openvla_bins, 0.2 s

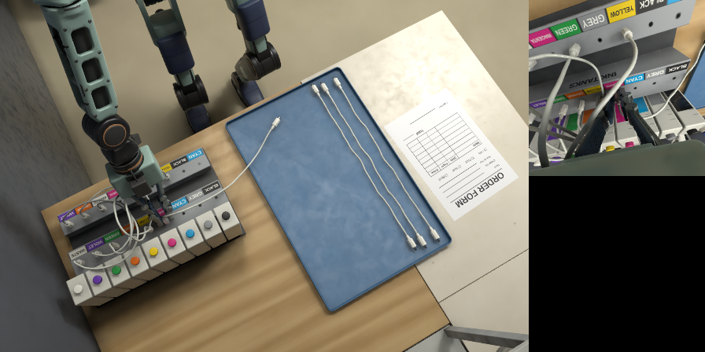R -231 88 1073, 21 63 75, 89 -44 12, 14. Base. Camera 1160, 0 -26 -96

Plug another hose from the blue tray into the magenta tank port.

128 128 128 128 128 128 50 128 128 128
